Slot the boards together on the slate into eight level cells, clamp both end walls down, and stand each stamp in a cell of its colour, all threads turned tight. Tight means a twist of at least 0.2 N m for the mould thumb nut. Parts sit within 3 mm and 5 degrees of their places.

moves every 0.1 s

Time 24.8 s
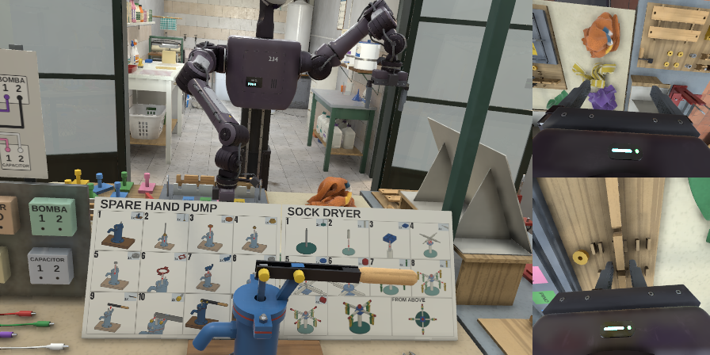C520 R480660565500600500510500400029e442553619 L608567624500600500600500509110e607487701

hold
R499499502500500500471
hold
hold
hold
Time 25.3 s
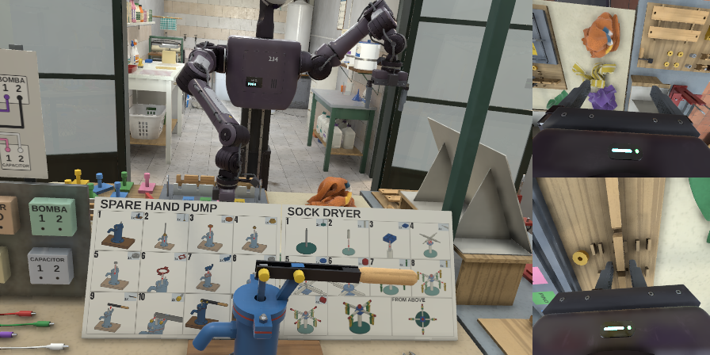C520 R480660565500600500510500400023e442553619 L608567624500600500600500509110e607487701

hold
R498499501
hold
hold
R499497501
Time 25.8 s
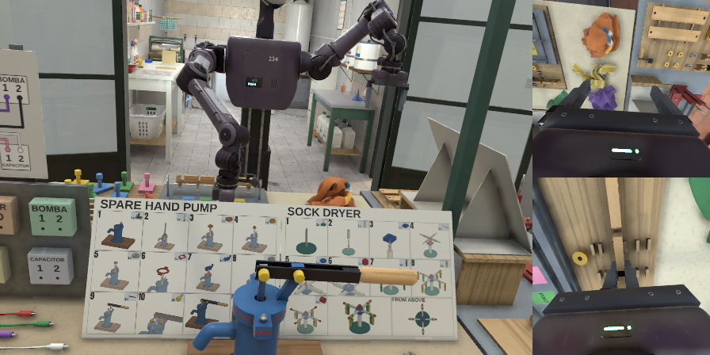C520 R480660565499600500510500400012e442553619 L608567624500600500600500509110e607487701

R498487502
R497476506
R490473521
R483475537
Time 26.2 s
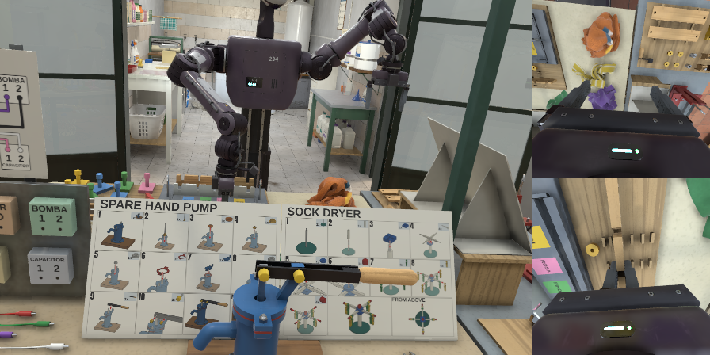C520 R478651571499600499510499400012e434547619 L608567624500600500600500509110e607487701

R478482546
R478490549501500499500
R478497549
R480501545
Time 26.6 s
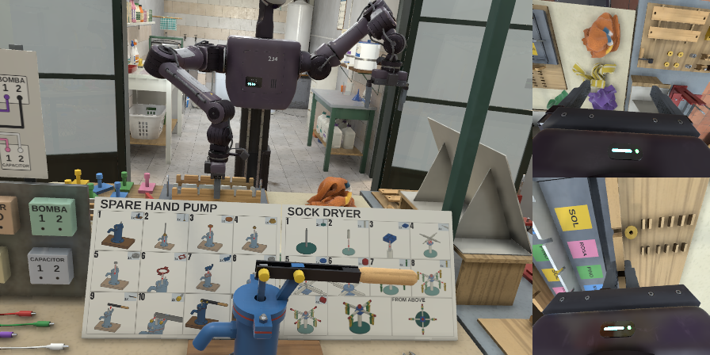C520 R469647592500600499510499400012e414542624 L608566625500600500600500509110e607487701

R486509531
R493515515
R498511506
hold
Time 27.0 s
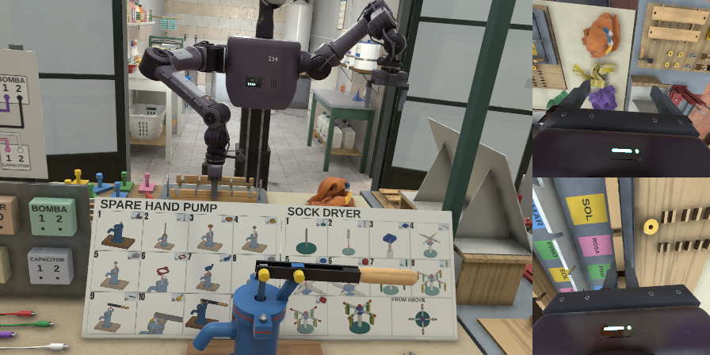C520 R467652598500600500510500400012e409544626 L608567624500600500600500509110e607487700

R499499501
hold
hold
hold
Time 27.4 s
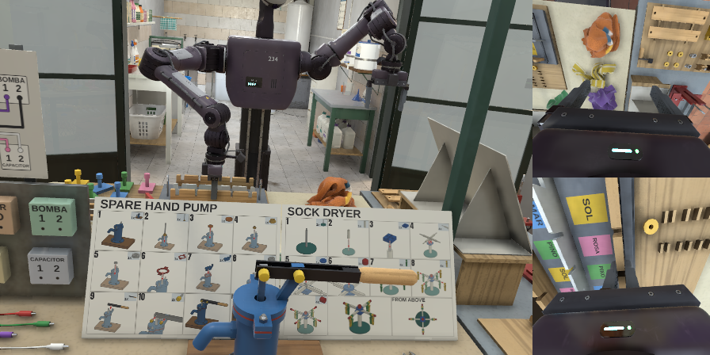C520 R467652598500600500510500400012e409544626 L608566625500600500600500509110e607487701

R499501501500500501500
R499502501499500503500
R499503501
R500504501
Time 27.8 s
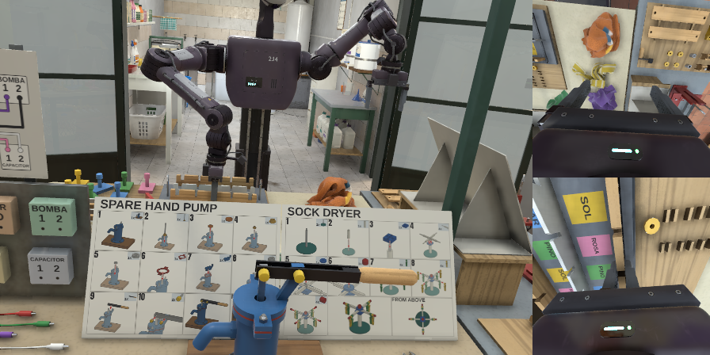C520 R467653598497600500510500400012e411545625 L608567624500600500600500509110e607487700

R500503501
R500501501
R500501501500500499500
R499503501
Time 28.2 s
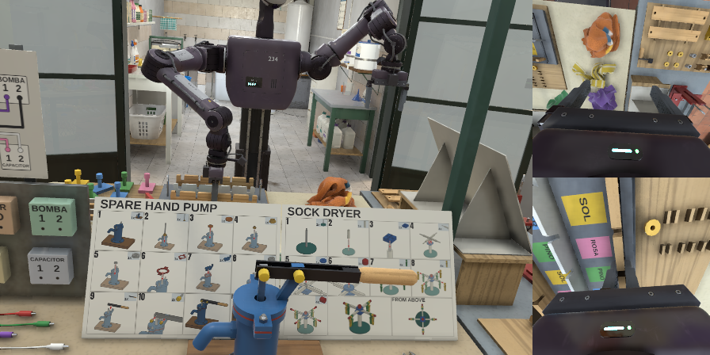C520 R467654598498600499510500400012e411545625 L608567624500600500600500509110e607487701

R498505501500500498500
R499505501
R499502501
hold
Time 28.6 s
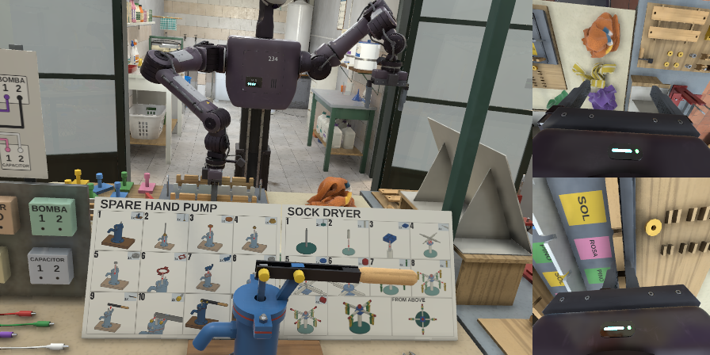C520 R467656598500600499510499400012e410546625 L608567625500600500600500509110e607487701

hold
R499501501500500500515
hold
hold
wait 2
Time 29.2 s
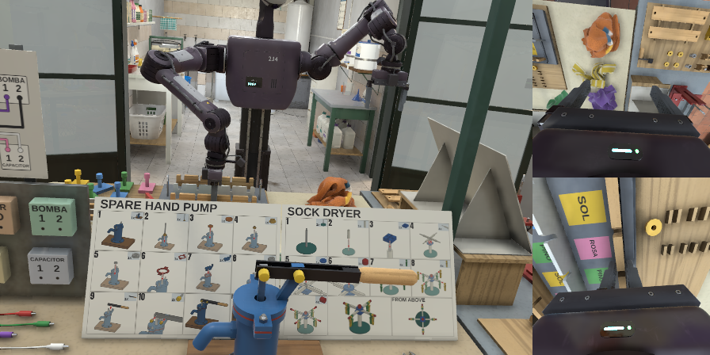C520 R467656598500600500510500400026e410547625 L608567624500600500600500509110e607487700

hold
R500497501
R500486501
R498473501500501500496
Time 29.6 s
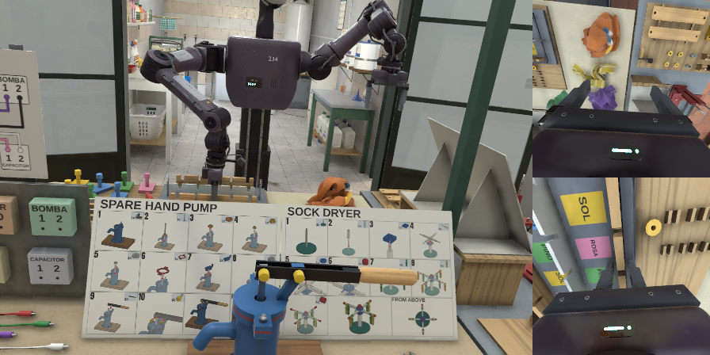C520 R467654598499600499510500400027e410545626 L608567624500600500600500509110e607487701

R493464500500503500500
R486463498500508500500
R475475496500523499500
R465490494501537500500e475498514
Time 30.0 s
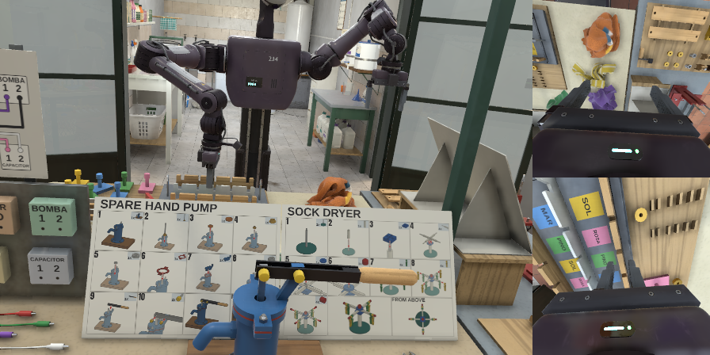C520 R463640598500600499499499400026e402539630 L608567625500600500600500509110e607487701

R458499493501543500500e475503516
R456502492500544500500e477505518
R454503493500544500500e477503519
R454503493500544500500
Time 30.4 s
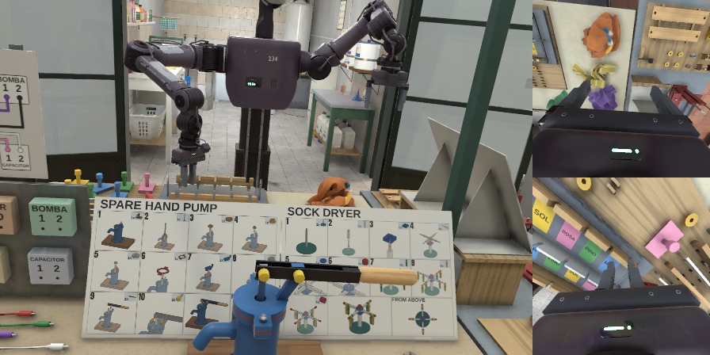C520 R442640595500600500432500427023e391540639 L608567624500600500600500509110e607487700

R455502492500544500500
R455502492500544501500
R455502492499544501500
R455502492499544500500
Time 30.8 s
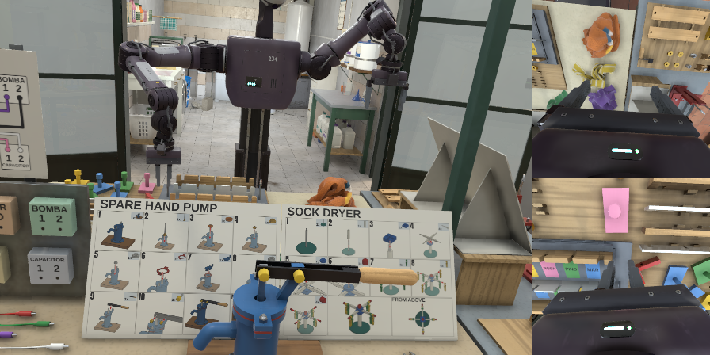C520 R422641592500600500401500486023e383543647 L608566624500600500600500509110e607487700

R455502492500544500500
R456502493500543500500
R456502492500544501500e496502506
R456502492500544501500e499500501
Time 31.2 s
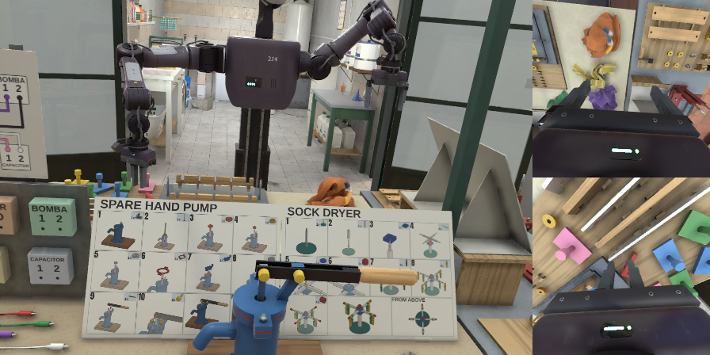C520 R402643588500600500415500552023e380544653 L608566625500600500600500509110e607488700

R456501491500544500500
R457502493500544500500
R459504494500543501500
R464505494499540501500
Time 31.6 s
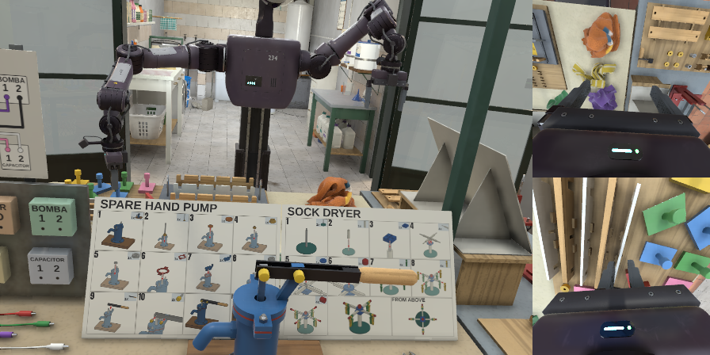C520 R385644586501600500458500591023e379546653 L608567624500600500600500509110e608487700

R475510496499526501500
R486514498500511500500
R494510499
hold
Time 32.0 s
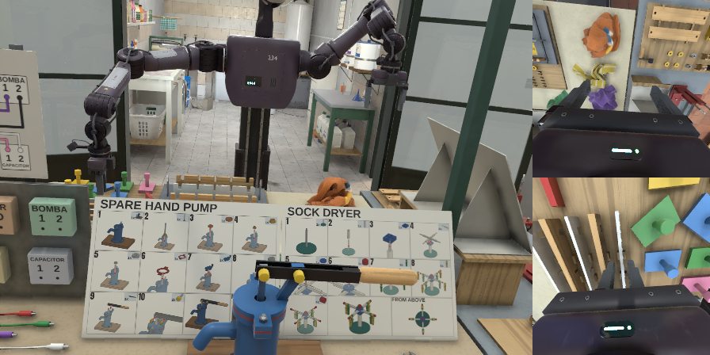C520 R374649584501600500491500600023e381549651 L608566624500600500600500509110e608487700

hold
hold
hold
hold
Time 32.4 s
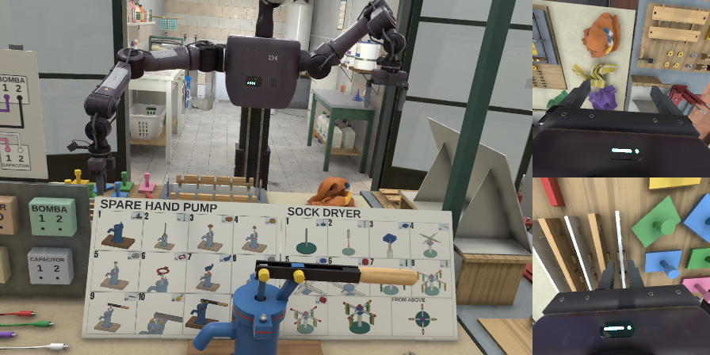C520 R374649584500600500490500600023e381548651 L608566624500600500600500509110e608487700

R502499502
hold
hold
R501498501
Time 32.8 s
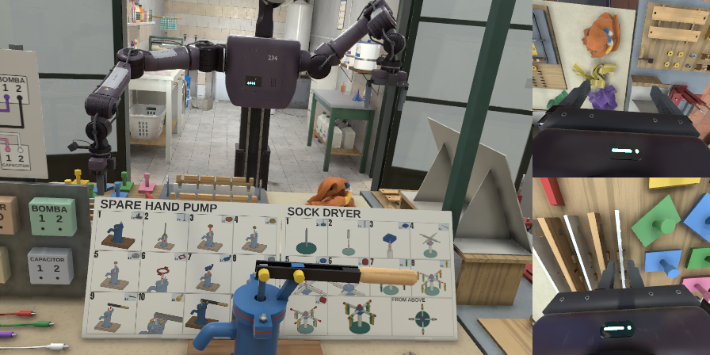C520 R375649584500600500490500600023e381548652 L608566624500600500600500509110e608487700

hold
R501499501
R501505501
R501516502
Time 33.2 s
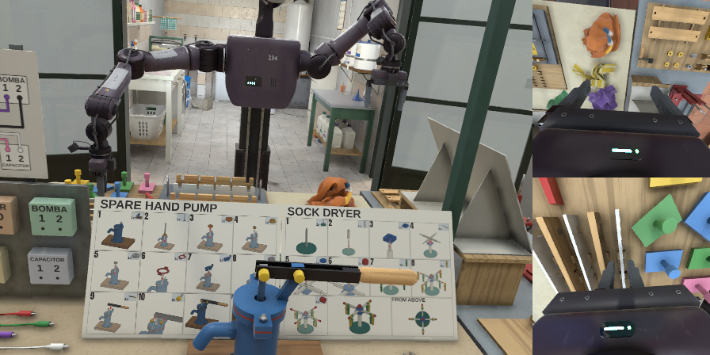C520 R375651584500600500490500600023e381549651 L608566624500600500600500509110e608487700

R500523502
R500524501
R501517500499500500477
R501507501
